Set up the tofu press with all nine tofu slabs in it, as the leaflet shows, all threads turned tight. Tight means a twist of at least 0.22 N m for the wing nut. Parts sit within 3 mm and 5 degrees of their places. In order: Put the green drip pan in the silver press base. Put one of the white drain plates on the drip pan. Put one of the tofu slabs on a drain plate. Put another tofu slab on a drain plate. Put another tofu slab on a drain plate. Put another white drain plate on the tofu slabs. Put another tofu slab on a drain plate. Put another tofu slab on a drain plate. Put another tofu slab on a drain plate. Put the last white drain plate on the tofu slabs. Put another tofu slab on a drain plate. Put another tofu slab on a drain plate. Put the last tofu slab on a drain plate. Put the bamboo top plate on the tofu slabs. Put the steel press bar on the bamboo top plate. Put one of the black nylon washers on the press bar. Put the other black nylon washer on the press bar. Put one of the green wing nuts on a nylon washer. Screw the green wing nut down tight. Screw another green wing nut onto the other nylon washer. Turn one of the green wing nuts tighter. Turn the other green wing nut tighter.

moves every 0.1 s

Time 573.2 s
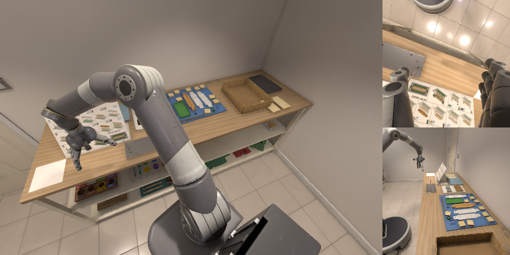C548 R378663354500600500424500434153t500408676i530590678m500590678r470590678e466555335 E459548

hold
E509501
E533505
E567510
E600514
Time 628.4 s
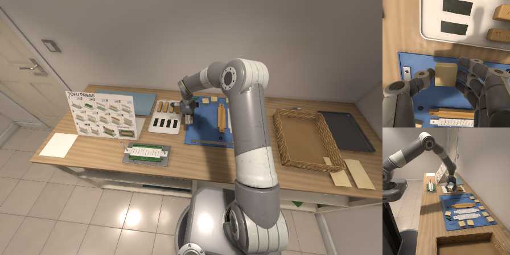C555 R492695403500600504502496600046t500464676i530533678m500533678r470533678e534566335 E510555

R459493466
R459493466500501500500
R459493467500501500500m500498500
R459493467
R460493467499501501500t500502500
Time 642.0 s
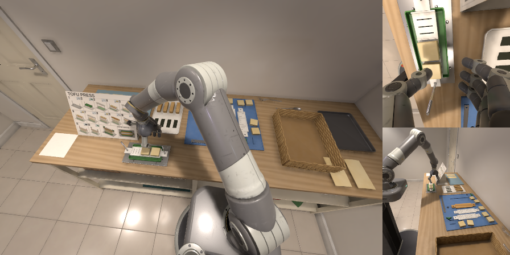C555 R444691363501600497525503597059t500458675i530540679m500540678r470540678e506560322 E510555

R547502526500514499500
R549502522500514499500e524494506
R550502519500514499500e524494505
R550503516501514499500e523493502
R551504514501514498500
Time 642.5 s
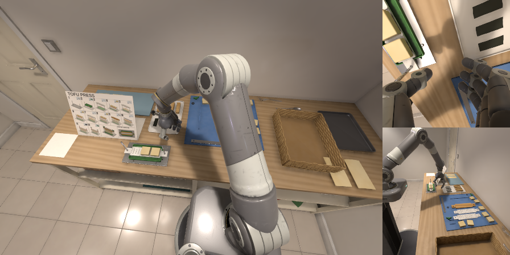C555 R470692375502600497550502587059t500458675i530540678m500540678r470540678e519556324 E510555

R552504513501513499500
R551503514501513499500
R552503514501514499500
R551504514500514499500
R551504514500513499500
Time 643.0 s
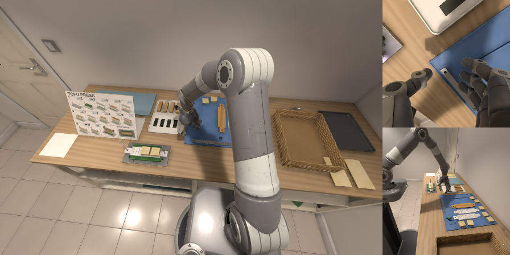C555 R499694383503600498571500571059t500458675i530540678m500540678r470540678e531554325 E510555

R551503514501513499500
R552503514501514499500
R551503513501514499500e522502504
R552504514501514499500e522504505
R551504514501513499500e520505505
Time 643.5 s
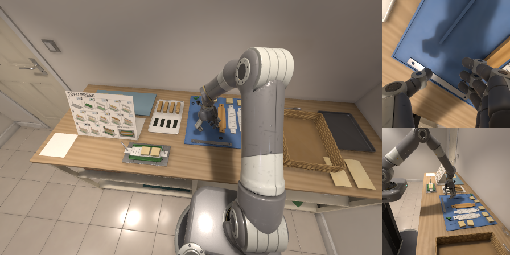C555 R527697390503600498587498550059t500458675i530540678m500540678r470540678e542555327 E510555

R551504513501513499500e520506505
R551503513501514499500e519507505
R552503514501514499500e519508505
R552504514501514499500e520510506
R551504514501513499500e520511506
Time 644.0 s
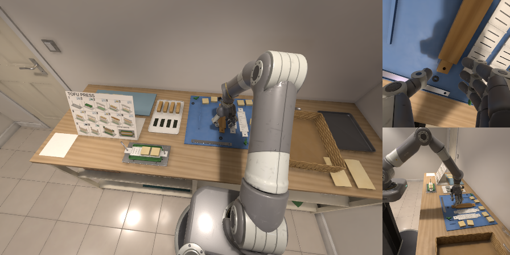C555 R556699398504600498597496525059t500458675i530540678m500540678r470540678e554559330 E510555

R551503514501513499500e519512506
R551503513501514499500e519513507
R552503514501514498500e520515507
R551504514501513499500
R551504513501513499500
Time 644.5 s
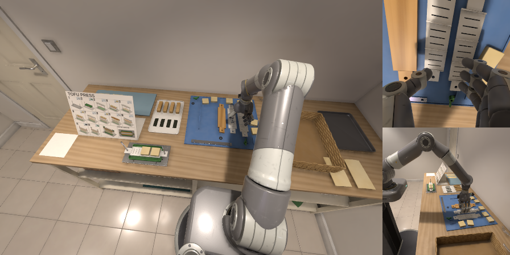C555 R584701405506600498600494499059t500458675i530540678m500540678r470540678e565567333 E510555

R551504514501514499500
R550504514501514499500
R550504513501513499500
R541506511501510499500
R526510507501507499500
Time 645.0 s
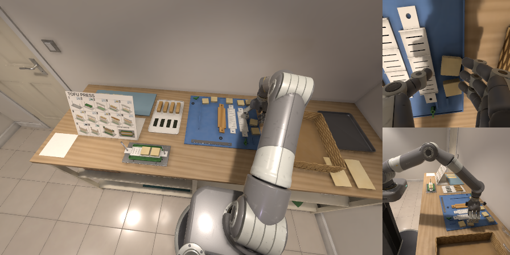C555 R610703412506600497597493475059t500458675i530540678m500540678r470540678e575580338 E510555

R512510504
R503505502501501499500
hold
R500499499
hold
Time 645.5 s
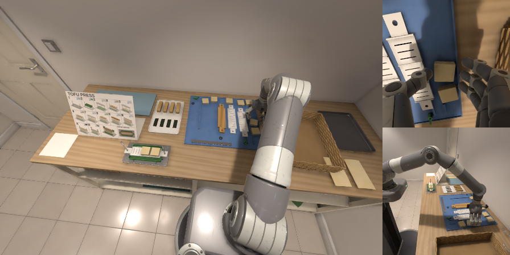C555 R614706413507600498596493472059t500458675i530540678m500540678r470540678e576583338 E510555

R500501500
R499503499
R499504499500501500500
R500505499
R500505500
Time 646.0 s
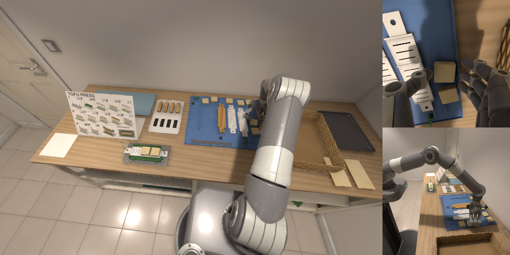C555 R614707413507600498595493471059t500458675i530540678m500540678r470540678e576584339 E510555

R500505500
R500504500
R500505500
R500505500
R500505500
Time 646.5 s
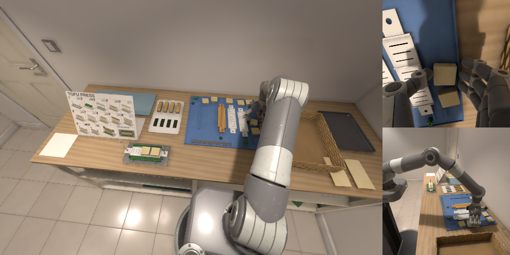C555 R614710413507600498595493471059t500458675i530540678m500540678r470540678e577586339 E510555

R500504500
hold
hold
Rt500503500i500496500m500496500r500496500
Rt500504500i500495500
Rm500496500r500496500
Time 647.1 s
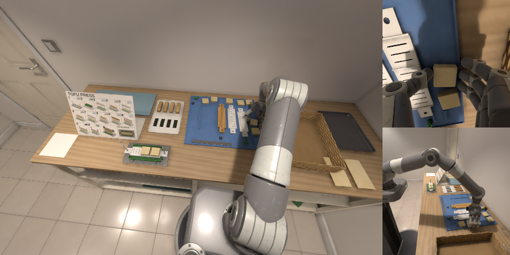C555 R614711413507600498595493471055t500459675i530538678m500538678r470538678e577586340 E510555

Rt500504500i500496500m500496500r500496500
Rt500504500i500497500m500496500r500496500
Rt500502500i500499500m500499500r500499500
Rt500503500i500499500m500499500r500499500
Rt500504500i500499500m500498500r500499500
hold
Ri500498500r500498500
Rm500497500r500497500
R500498500
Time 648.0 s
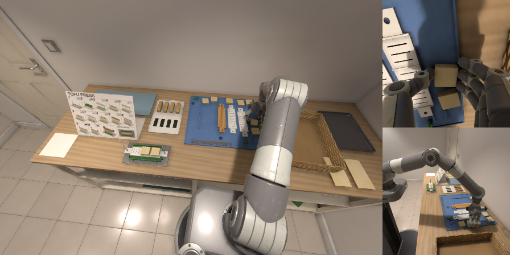C555 R614711413507600498595493471048t500464676i530533678m500535678r470534678e577586340 E510555

R500487500t500503499i500499500m500496499
R497475499500499500500t500504499i500499500
R481475494500495500500
R464483488500491500500i500499500r500497500
R454490486500488500500e483470490
